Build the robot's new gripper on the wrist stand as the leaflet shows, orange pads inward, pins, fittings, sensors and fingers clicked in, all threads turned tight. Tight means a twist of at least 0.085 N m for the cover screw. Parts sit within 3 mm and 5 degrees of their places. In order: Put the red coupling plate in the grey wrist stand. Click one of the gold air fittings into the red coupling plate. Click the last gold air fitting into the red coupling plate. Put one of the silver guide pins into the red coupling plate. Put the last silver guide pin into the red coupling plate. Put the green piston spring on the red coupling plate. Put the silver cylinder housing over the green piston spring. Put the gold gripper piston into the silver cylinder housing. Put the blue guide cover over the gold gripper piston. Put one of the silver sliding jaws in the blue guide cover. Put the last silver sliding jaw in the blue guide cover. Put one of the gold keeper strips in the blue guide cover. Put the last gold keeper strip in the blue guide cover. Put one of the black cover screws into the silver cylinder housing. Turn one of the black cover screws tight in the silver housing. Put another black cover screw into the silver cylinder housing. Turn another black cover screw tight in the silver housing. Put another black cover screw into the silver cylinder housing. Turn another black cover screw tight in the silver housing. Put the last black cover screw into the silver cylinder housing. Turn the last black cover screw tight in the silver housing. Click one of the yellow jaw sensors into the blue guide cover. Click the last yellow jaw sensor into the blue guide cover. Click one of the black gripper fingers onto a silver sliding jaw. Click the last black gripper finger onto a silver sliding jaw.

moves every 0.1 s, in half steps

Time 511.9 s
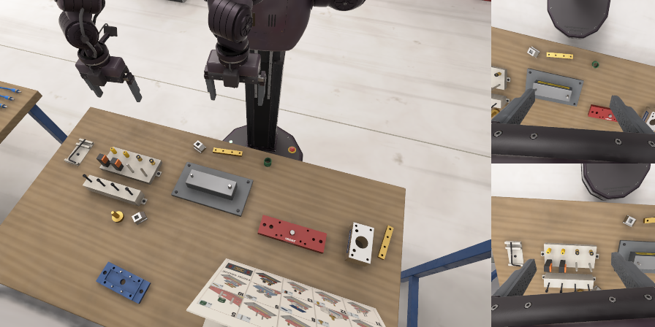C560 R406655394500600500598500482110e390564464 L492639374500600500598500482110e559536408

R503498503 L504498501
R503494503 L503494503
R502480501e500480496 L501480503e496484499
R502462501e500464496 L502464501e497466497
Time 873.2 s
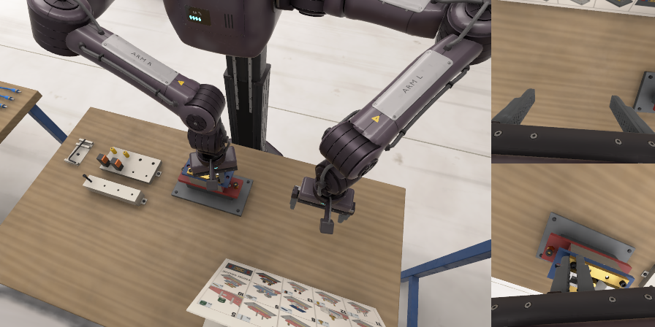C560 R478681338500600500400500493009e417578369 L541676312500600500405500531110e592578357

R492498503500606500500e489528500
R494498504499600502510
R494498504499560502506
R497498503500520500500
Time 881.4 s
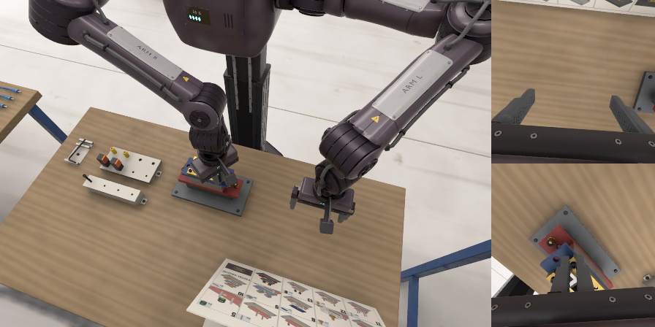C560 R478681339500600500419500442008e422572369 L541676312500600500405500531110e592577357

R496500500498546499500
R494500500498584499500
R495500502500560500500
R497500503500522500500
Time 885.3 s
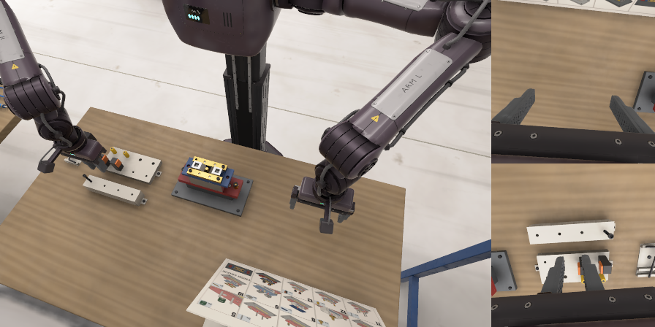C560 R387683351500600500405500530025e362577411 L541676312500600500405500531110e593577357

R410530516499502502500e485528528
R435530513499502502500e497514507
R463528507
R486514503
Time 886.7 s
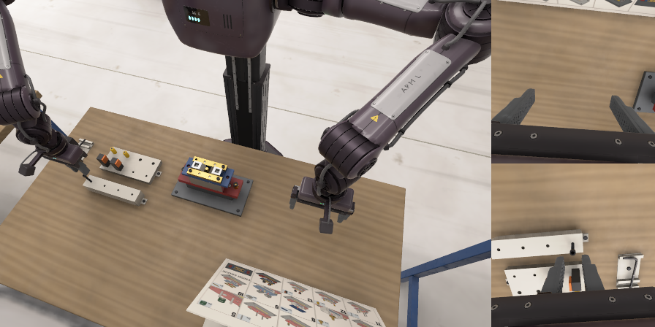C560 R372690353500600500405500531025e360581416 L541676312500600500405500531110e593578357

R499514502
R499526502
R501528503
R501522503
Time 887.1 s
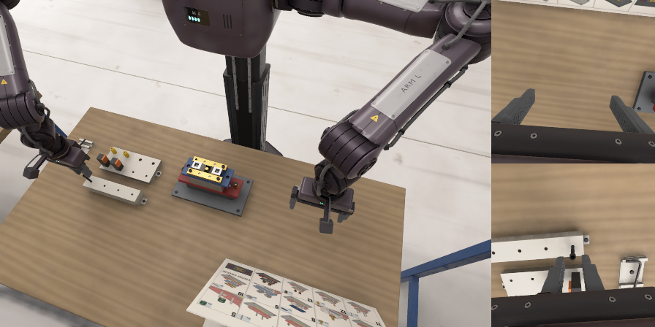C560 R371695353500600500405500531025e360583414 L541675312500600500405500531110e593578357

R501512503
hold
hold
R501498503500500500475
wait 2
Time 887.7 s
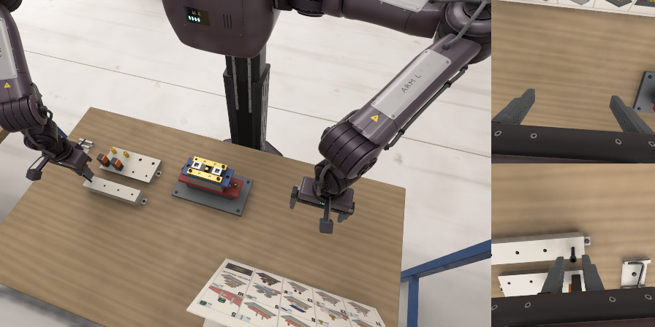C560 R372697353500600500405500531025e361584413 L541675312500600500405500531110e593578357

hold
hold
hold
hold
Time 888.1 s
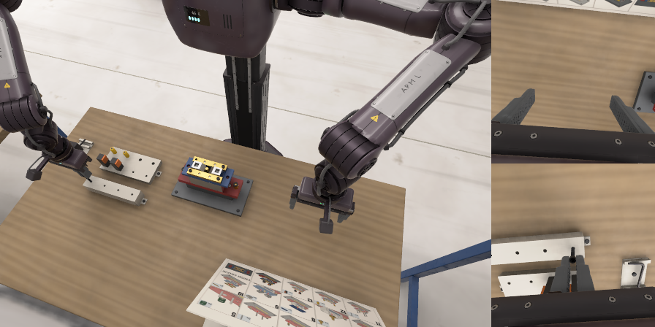C560 R372697353500600500405500531008e361584413 L541675312500600500405500531110e593578357

hold
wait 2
R499480502
R499462502
R501454503
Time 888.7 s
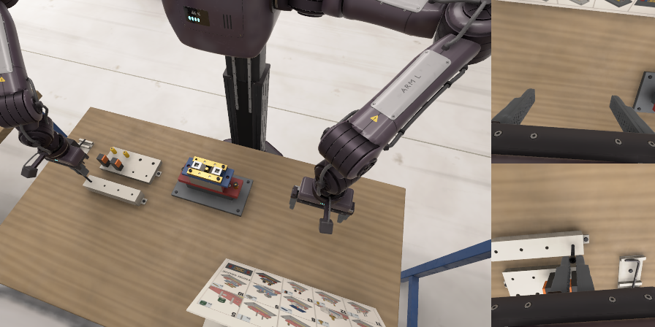C560 R372691353500600500405500531008e360582415 L541676312500600500405500531110e593578357

R500450504
R503448503
R510446502
R533442502500494500500
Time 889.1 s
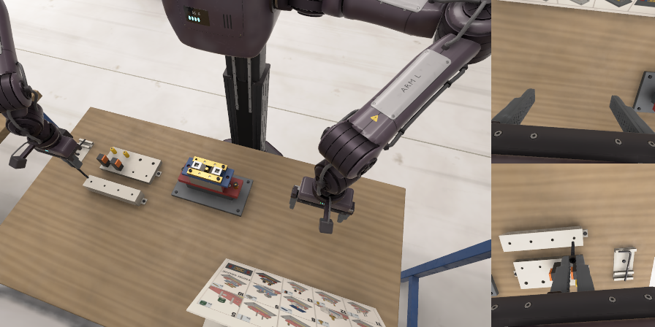C560 R373680353500600500405500530008e359578418 L541675312500600500405500531110e593578357

R561438504500488500500
R579446507500484500500
R588454506501482498500
R592462506503480499500
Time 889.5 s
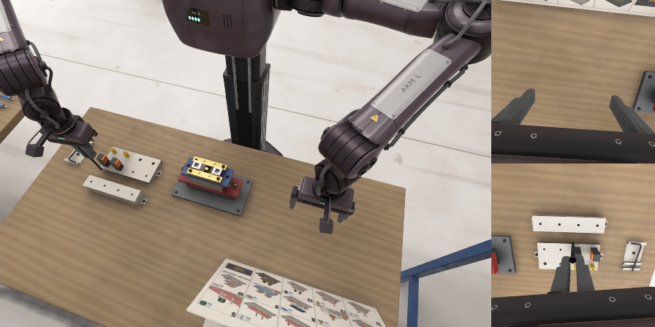C560 R391668354500600500402500518008e360574418 L541675312500600500405500531110e593578357

R594466507502480501500
R595470505500482500500e525470454
R595472505499482497500e532462450
R596474508501480498500e536470447
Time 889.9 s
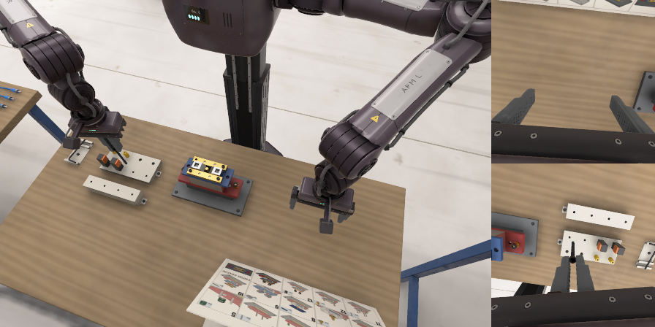C560 R412662355500600500400500503008e365567408 L541676312500600500405500531110e592577357

R598478508500480500500e539480444
R596480508500480500500e543480444
R597480506501480498500e553464446
R598484506501480498500e561468444
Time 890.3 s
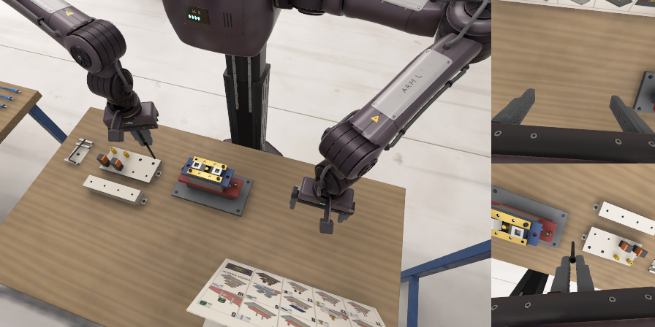C560 R432658356500600500401500489008e376561396 L541676312500600500405500531110e592577357

R596486508500480500500e562482445
R596490508498480499500e564492448
R590496507498482499500
R571506506500486500500
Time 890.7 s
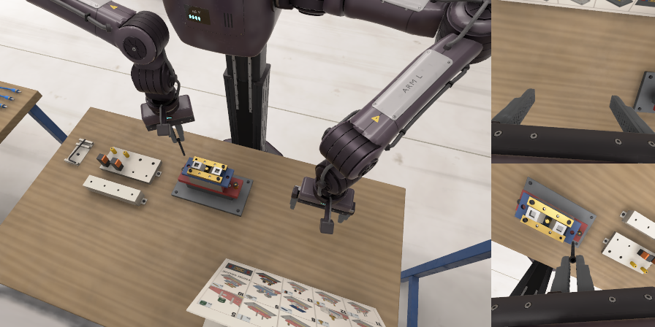C560 R455656357499600500404499473008e390558384 L541676312500600500405500531110e592577357

R547512506501490498500
R522516504499494497500
R505518504
R499512504
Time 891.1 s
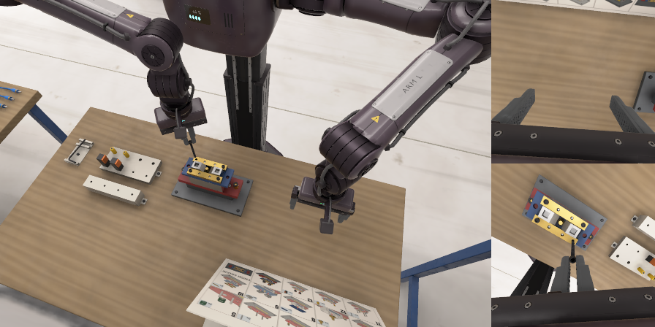C560 R460660358500600500405500470008e395561380 L541676312500600500405500531110e592577357

hold
hold
hold
R499506504
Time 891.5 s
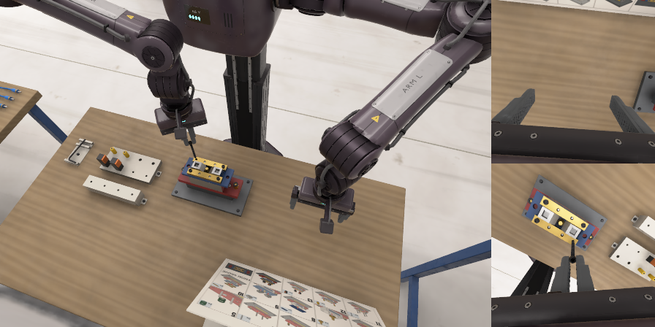C560 R460660358500600500405500470008e396561380 L541676312500600500405500531110e592577357

R499512504
R500514504
R500512504
R499508504
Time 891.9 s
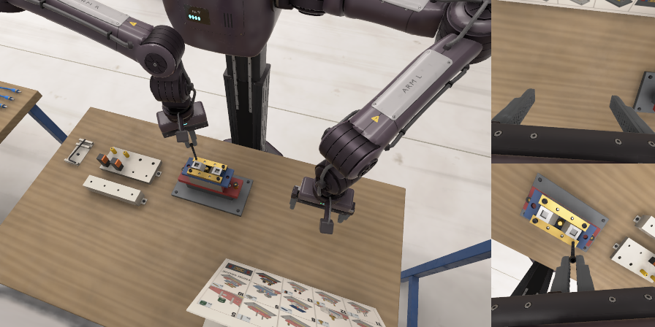C560 R460664358500600500405500470008e396563379 L541676312500600500405500531110e592577357

R499506504
R499504504
hold
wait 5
R497498503
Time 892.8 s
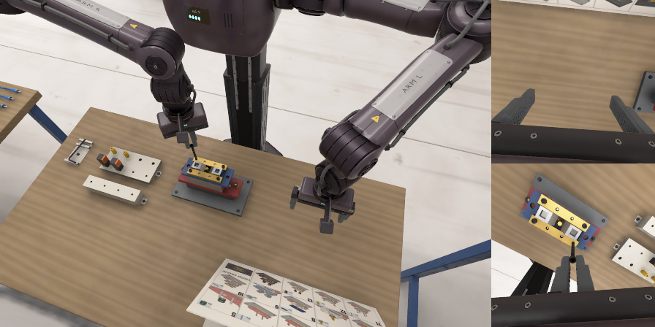C560 R460664358500600500405500470008e396563379 L541676312500600500405500531110e592577357

hold
hold
hold
R499508504
R499516504
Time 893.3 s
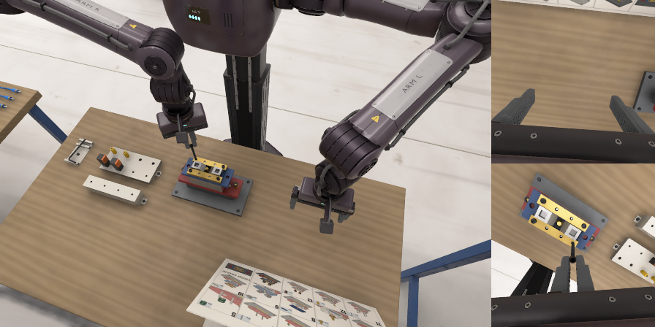C560 R460665358500600500405500470008e396564379 L541676312500600500405500531110e592577357

R499520502
R499520502
R499516502
R499512504
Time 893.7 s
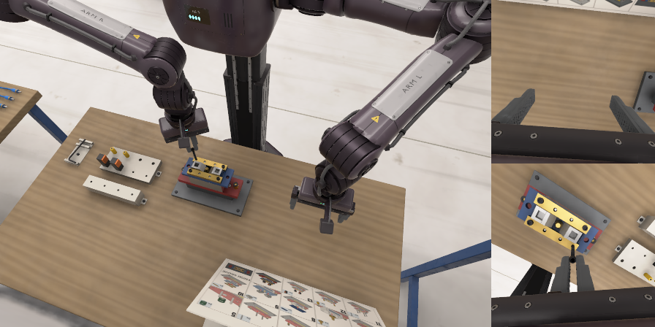C560 R460669358500600500405500470008e397566378 L541676312500600500405500531110e592577357

R499506504
hold
hold
R499514504
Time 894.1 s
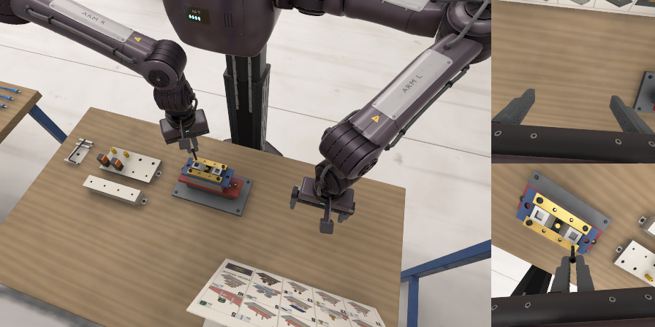C560 R460670358500600500405500470008e397567377 L541676312500600500405500531110e592577357

R499528504
R499534502
R499534502e510516491
R499528504
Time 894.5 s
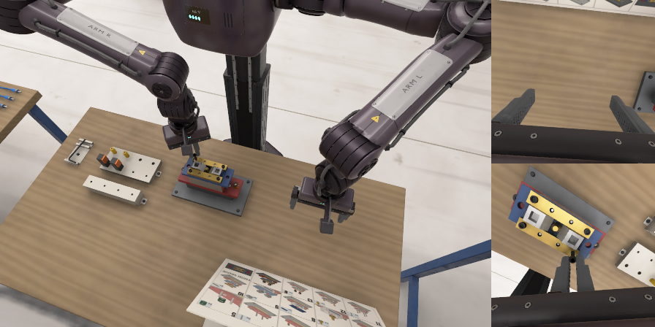C560 R460678358500600500405500470008e398571376 L541676312500600500405500531110e592577357

R499518502
R499512504
R499510504500500500500
hold
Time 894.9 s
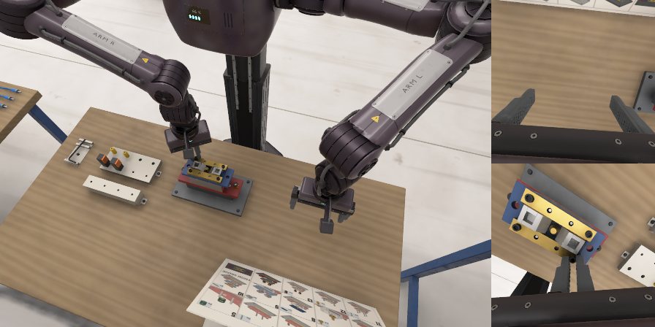C560 R460681358500600500405500470008e399573375 L541676312500600500405500531110e592577357

R499502502
hold
hold
R501502503500534500500
R503502503500568500500
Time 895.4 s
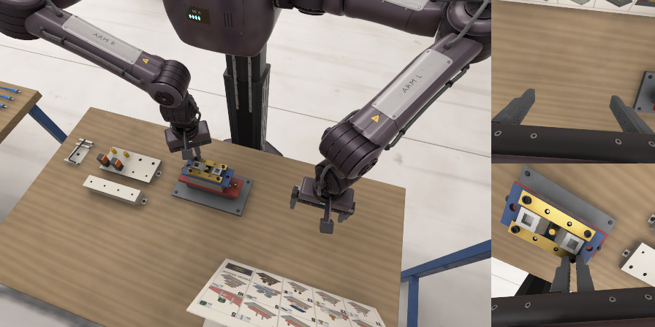C560 R460681358500600500402500480008e399574375 L541676312500600500405500531110e592577357

R503500503500580500500
R503500503500582500500
R504500501500580500500e501520498
R502500501500574500500
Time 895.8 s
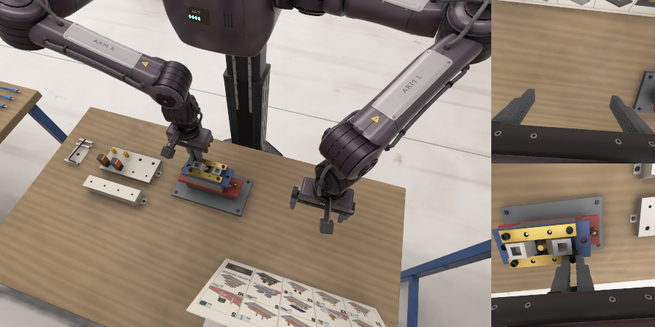C560 R461681358500600500408500540008e397579375 L541676312500600500405500531110e592577357

R501500503500546500500
hold
R499500502500502500500
hold
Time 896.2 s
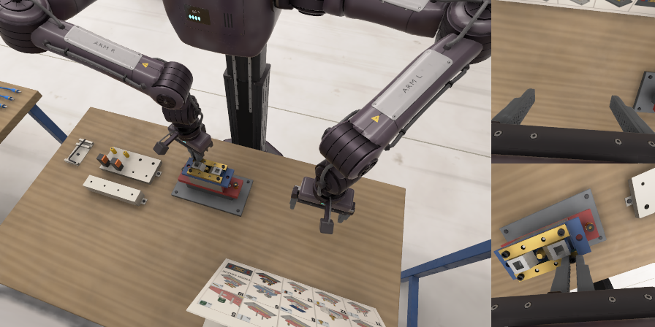C560 R461681358500600500419500558008e397581375 L541676312500600500405500531110e592577357

R499500504500500500510
R499500504500500500506
R499498504500492500500
R497498503500454500500
R494498504500414500500
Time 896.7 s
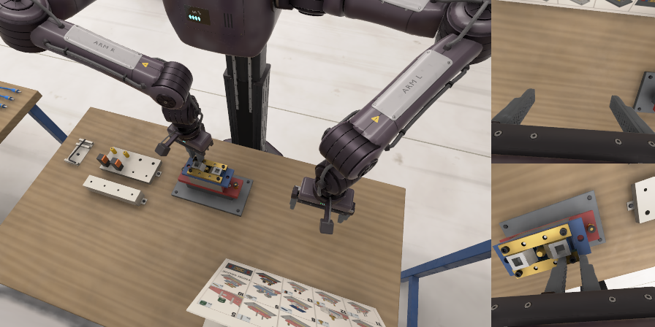C560 R461681358500600500411500545018e397579375 L541676312500600500405500531110e592577357

R494498504500396500500e512468498
R492498503500392500500
R493498502500394500500
R494500500500402500486
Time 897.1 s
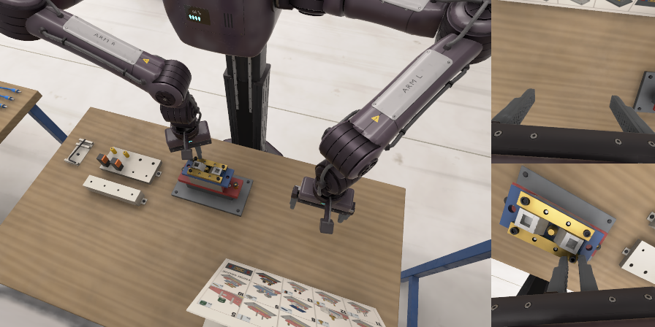C560 R460681358499600500406500466014e399573375 L541676312500600500405500531110e592577357

R495500502501438498500
hold
R499500504500498500500
R499500504500508500500
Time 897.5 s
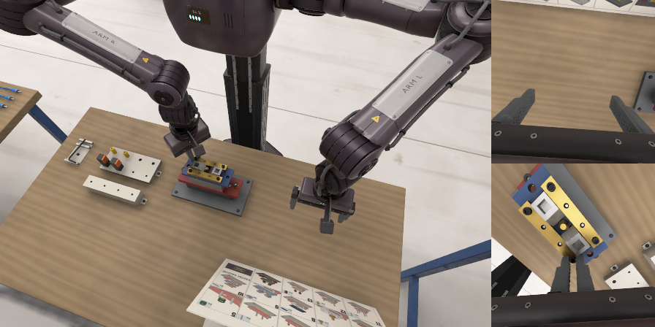C560 R459681358500600500419500442008e400571375 L541676312500600500405500531110e592577357

R500500504500546500500e496510499
R502500505500586500500
R505500504500604500500
R505500504500606500500
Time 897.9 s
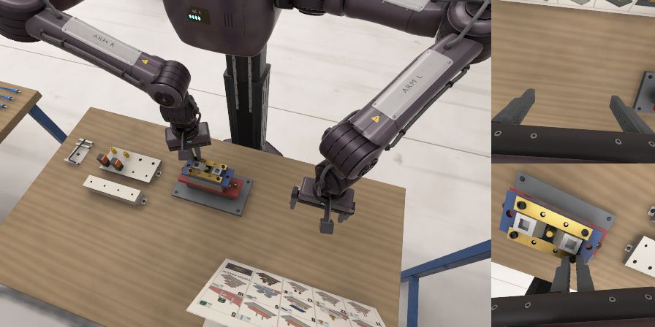C560 R460681358500600500400500493008e398575375 L541676312500600500405500531110e592577357

R504500501500608500500e496528499
R504500501499600502510
R502500501499562502506
hold
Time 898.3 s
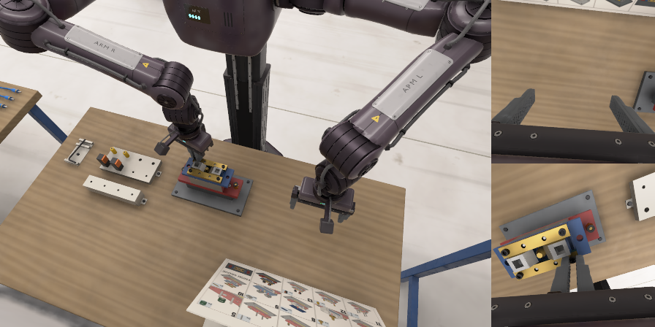C560 R461681358499600500418499557008e397580375 L541676312500600500405500531110e592577357

hold
R499498504
hold
R499498502498492499500
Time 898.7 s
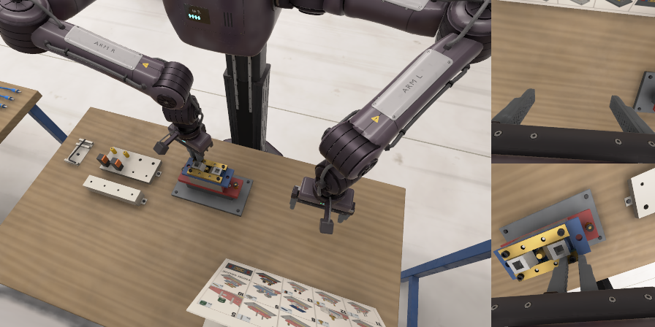C560 R461681358499600500418499558014e397581375 L541676312500600500405500531110e592577357

R497500503498454499500
R494500504500414500500
R493498506502396501500e512468498
R494498504500394500500e513466499
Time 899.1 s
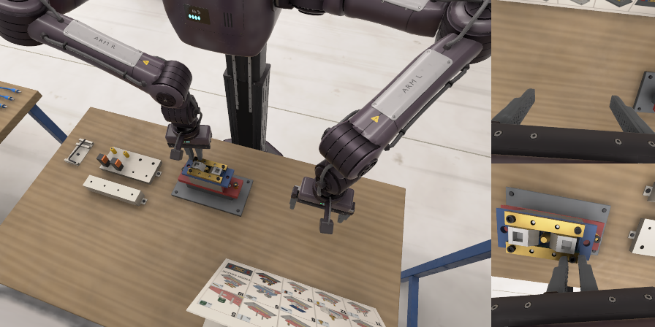C560 R460681358499600500400499496014e398576375 L541676312500600500405500531110e592577357

R493498502501394498500
R493498502501400498486
R496498500500438500500
R497498501500480500500
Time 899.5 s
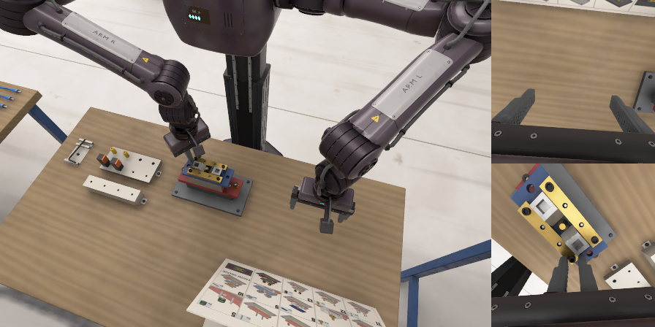C560 R459681358500600500419500442014e400571375 L541676312500600500405500531110e592577357

hold
R499500504
hold
R499500504500508500500
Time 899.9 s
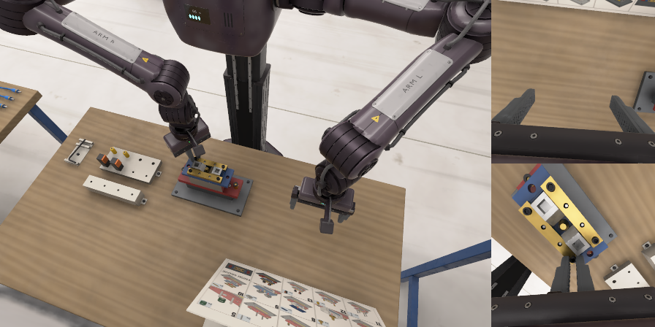C560 R459681358500600500418500443009e400571375 L541676312500600500405500531110e592577357

R500500504500546500500
R502500505500586500500e496520499
R505500504500602500500
R505500504500606500500
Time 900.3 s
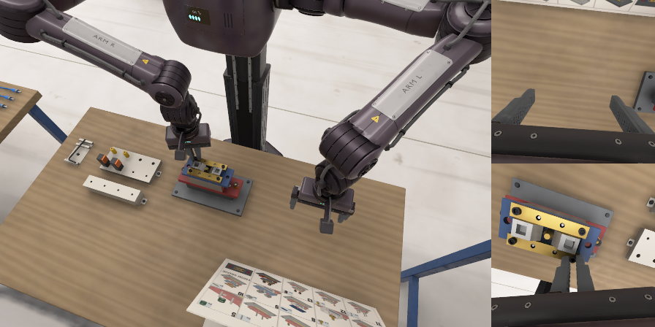C560 R460681358500600500400500503009e398575375 L541676312500600500405500531110e592577357

R506500502500608500500
R504500501500600500510
R502500501500560500506
R501500503500520500500
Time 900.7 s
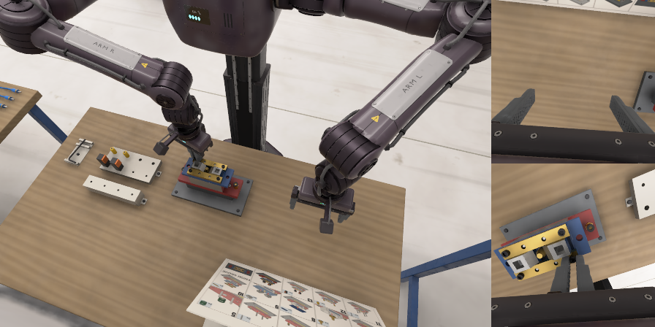C560 R461681358500600501418500557009e397581375 L541676312500600500405500531110e592577357

hold
R499500504500492500500
R495498502500454500500
R494498504500414500500e507470498
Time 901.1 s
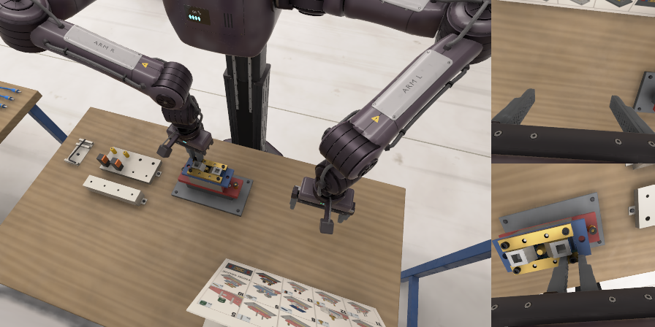C560 R461681358500600501407500537015e397580375 L541676312500600500405500531110e592577357

R493498506500396500500
R492498503498392499500
R493498502500392500500
R494498500500400500485e513470499
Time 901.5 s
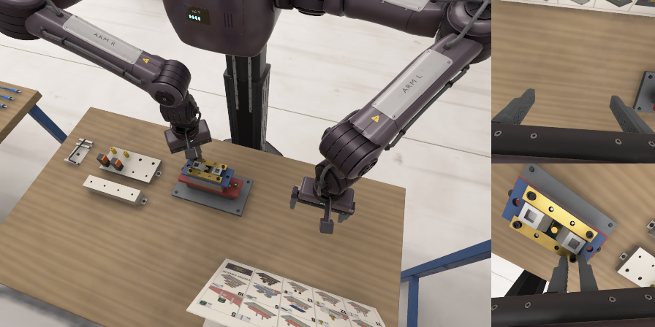C560 R460681358499600500410500457015e399573375 L541676312500600500405500531110e592577357

R496500500500440500500
R497500503500480500500
hold
hold
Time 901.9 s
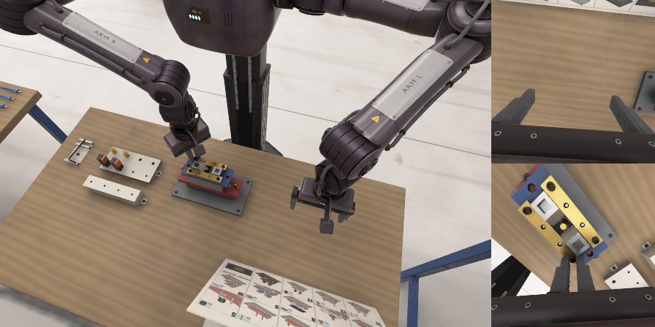C560 R459681358500600500419500442009e400570375 L541676312500600500405500531110e592577357

hold
R499498502500508500500
R501498503500546500500
R503498503498586499500
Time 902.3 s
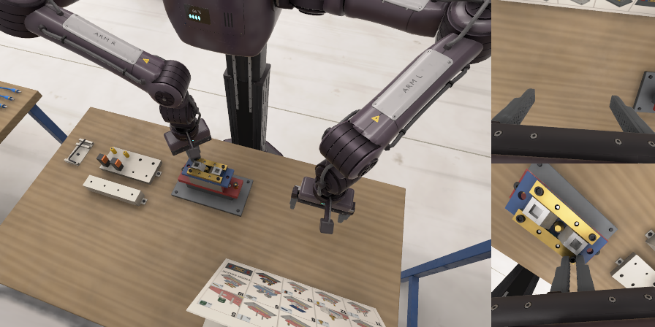C560 R460681358500600500407500463009e399572375 L541676312500600500405500531110e592577357

R505498504498604499500
R506498502500608500500e492528499
R506498502500608500500
R504498501498598499510
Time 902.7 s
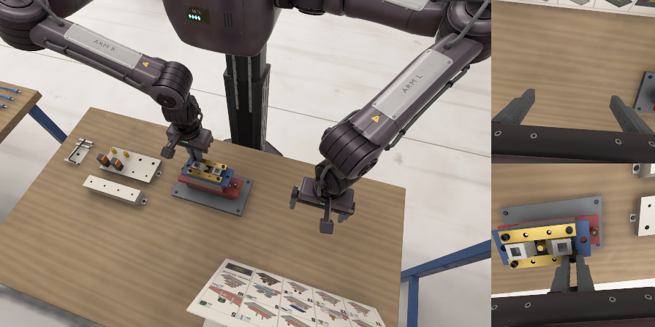C560 R461681358500600500410500543009e397579375 L541676312500600500405500531110e592577357

R502498501498560499506
R499498502500520500500
hold
hold
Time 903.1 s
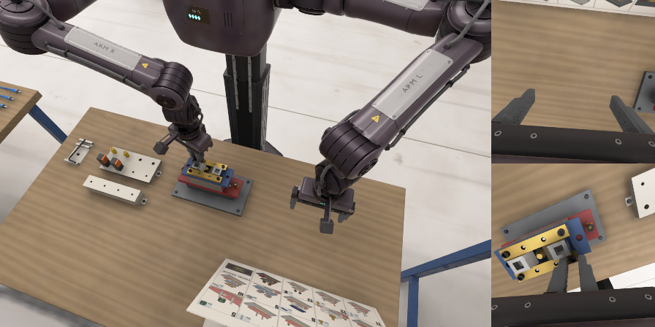C560 R461681358500600500419500558015e397581375 L541676312500600500405500531110e592577357

hold
R499500504500492500500
R496500505500454500500e507484498
R494498504500414500500
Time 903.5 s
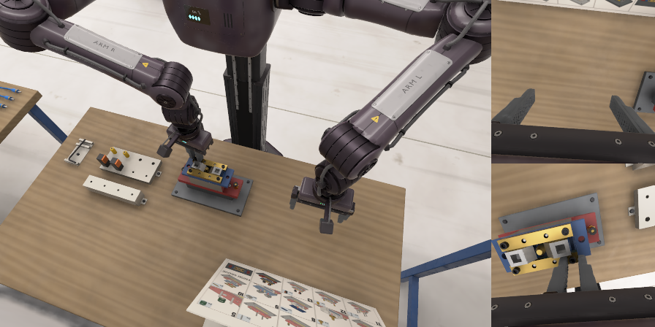C560 R461681358500600500407500536015e397580375 L541676312500600500405500531110e592577357

R494496504500396500500
R494498504500394500500
R493500502501394498500e511466500
R493500502501400498485
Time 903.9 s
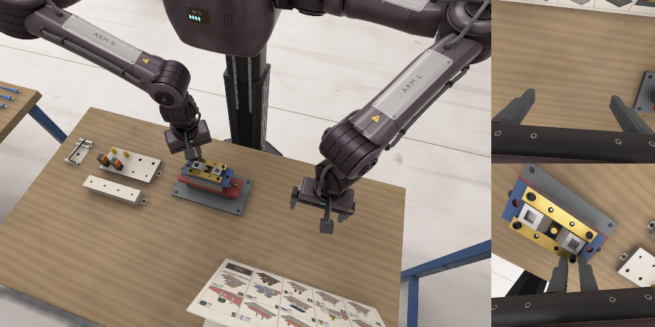C560 R460681358500600500410500457015e399573375 L541675312500600500405500531110e592577357

R495498502500438500500
hold
hold
hold
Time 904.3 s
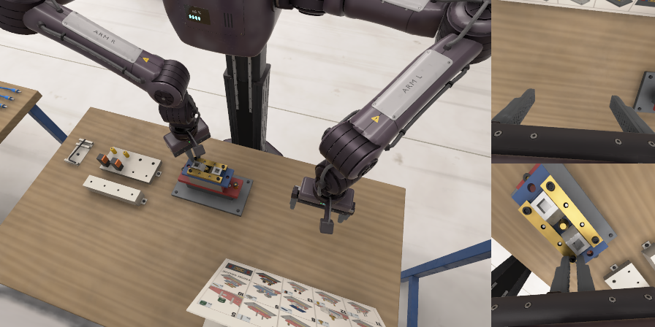C560 R459681358500600500419500442009e400570375 L541676312500600500405500531110e592577357

hold
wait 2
R501500503500544500500
R505500504498590499500
R505500504498606499500
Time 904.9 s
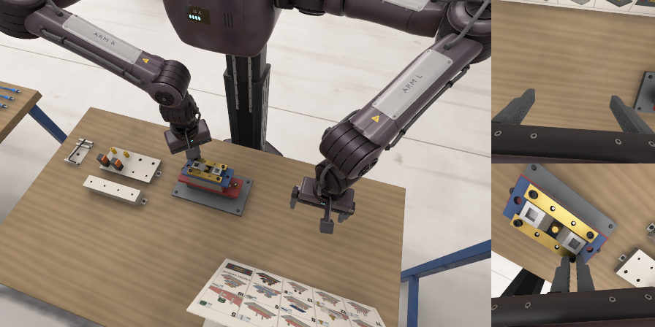C560 R460681358500600500404500473009e399574375 L541676312500600500405500531110e592577357

R506498502500608500500
R504498501500608500500e494528500
R504498500498600499510
R502498501500560500506
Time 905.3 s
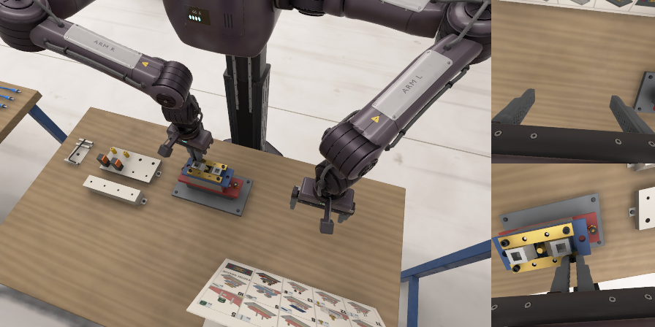C560 R461681358500600500410500543009e397580375 L541676312500600500405500531110e592578357

R499498502500520500500
hold
R499500504500492500500
R497500503500454500500
